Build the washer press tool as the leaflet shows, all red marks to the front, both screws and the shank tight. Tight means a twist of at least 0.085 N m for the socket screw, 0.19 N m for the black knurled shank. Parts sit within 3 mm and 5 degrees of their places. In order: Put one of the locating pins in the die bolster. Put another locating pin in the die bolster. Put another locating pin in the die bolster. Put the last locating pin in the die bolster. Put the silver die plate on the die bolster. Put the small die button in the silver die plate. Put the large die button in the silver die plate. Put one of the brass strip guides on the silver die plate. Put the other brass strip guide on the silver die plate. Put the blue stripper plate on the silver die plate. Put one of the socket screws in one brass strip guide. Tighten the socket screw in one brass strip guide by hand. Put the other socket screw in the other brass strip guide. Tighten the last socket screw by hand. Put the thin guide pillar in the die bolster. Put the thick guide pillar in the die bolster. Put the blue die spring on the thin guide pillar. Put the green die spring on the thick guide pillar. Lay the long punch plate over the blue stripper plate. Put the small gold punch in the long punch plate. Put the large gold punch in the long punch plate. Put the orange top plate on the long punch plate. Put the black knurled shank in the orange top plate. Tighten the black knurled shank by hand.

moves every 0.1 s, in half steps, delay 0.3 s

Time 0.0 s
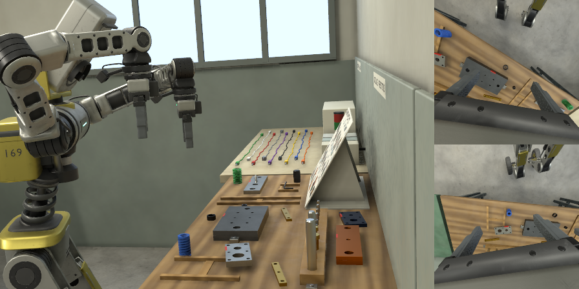C509 R452545569500600500490500599110e399497520 L474564640500600500489500599110e449520707

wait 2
R499500497500504500500
R501500491503508499500
R501500487504512498500
R500500481507518497500
R501502477508524498500e481520485
R501504472508528498500
R501506472510532499500
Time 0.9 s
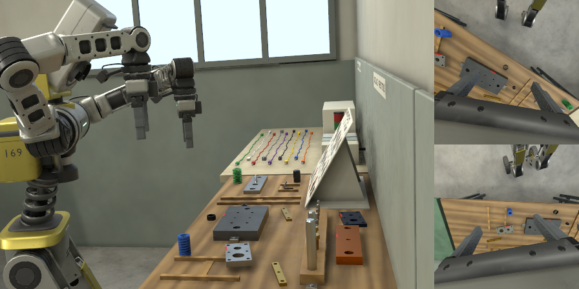C509 R452545567501600502497498600110e398499519 L474564640500600500489500599110e449520707

R501508472513534499500
R502512471514536500500
R502516471518538502500
R504520474518540505500
R506524480517540506500
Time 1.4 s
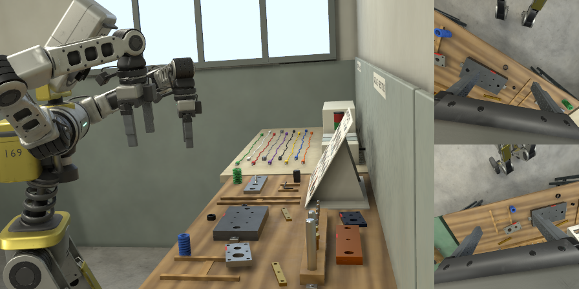C509 R453546559505599512525487596110e393507513 L474564640500600500489500599110e449520707

R506526487519538507500e500556481
R509530494520536510500e510564480
R513532501519534512500e520564484
R515532510516532515500e525558487
R516530520514530516500e537560490
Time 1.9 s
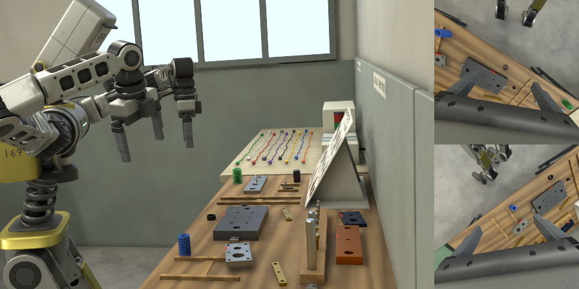C509 R454552554507596528558474577110e390521507 L474564640500600500489500599110e449520707

R519530526511526516500e548554495
R522528533508524517500e549544501
R523524538505522518500e553534506
R522520540501520517500e558526509 Le498498499
R523516543496518517500e562518511
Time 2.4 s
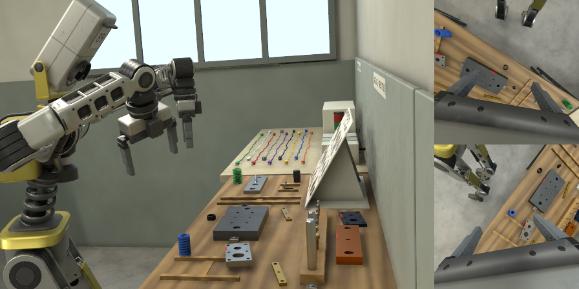C509 R459561558502592539580475555110e398537504 L474564640500600500489500599110e449520707

R521512544491518514500e563506516 Le500500500
R520512543489518514500e559496519 Le499502502
R519506538486516510500e555488521
R516502534483516508500e553480522 Le498496499
R514502530481516504500e545476522
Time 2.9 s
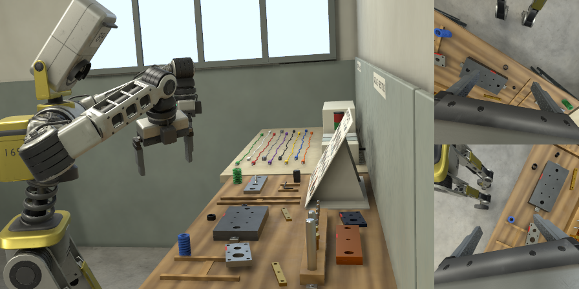C509 R464565569495593537591489539110e414543507 L474564640500600500489500599110e449520707

R516500524479516503500e543470525
R513498520480516502500e535466523
R512496515479516499500e529466521
R511496509481516497500e523466519
R510496506482514498500e520472517
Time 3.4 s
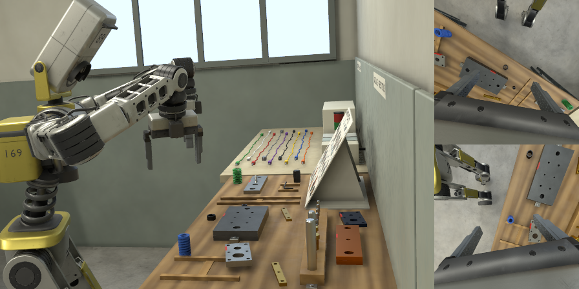C509 R469566578494597521597500526110e428537513 L474564640500600500489500599110e448519707

R510494504485512498500e515472517
R508494503486512496500e512474515
R506496502489510495500e507476512
R504498500492506497500
R503498499495504497500
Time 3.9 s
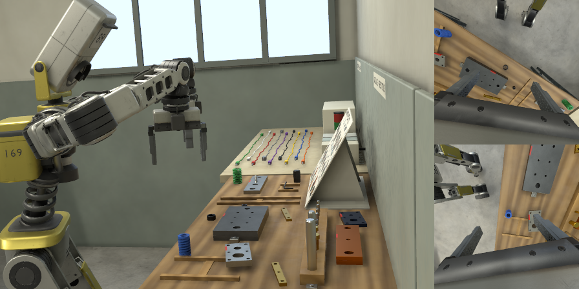C509 R471565580498600505599502513110e434529518 L474564640500600500489500599110e448519707

hold
hold
B501500499
B509500495
B524500487
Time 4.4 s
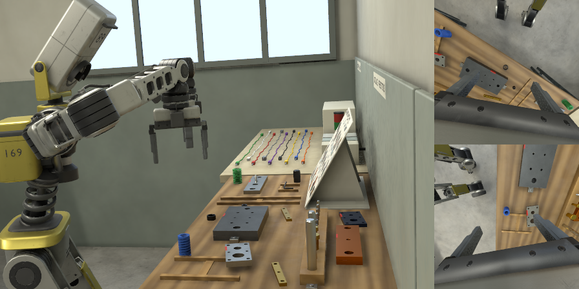C509 R472564580500600500600500508110e435525520 L474564640500600500489500599110e448519707

B539499478
B550499472
B553499470
B549499472
L498500499 B537499478
